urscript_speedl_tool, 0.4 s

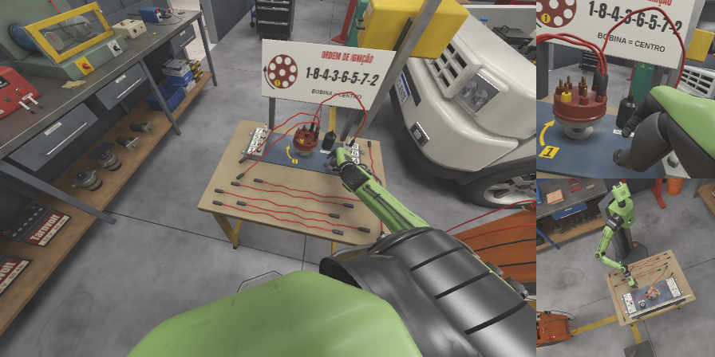R 252 590 490, -26 85 45, 41 -32 85, 9, tips 15 30 124, 15 65 125, 6 43 74, -10 40 66. Base. Head -18 56. Camera 698, 0 83 56, 100 0 0

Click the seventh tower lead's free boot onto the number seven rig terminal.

speedl(in_tool([-0.018, -0.187, 0.013, 0.20, -0.23, -0.97]), a=5)
rq_move(230)
set_thumb([0.000, 0.000, 0.000])
set_index([0.000, 0.000, 0.000])
set_middle([0.000, 0.000, 0.000])
set_ring([0.000, 0.000, 0.000])
set_base([0.000, 0.000, 0.000])
set_head([0.00, 0.00])
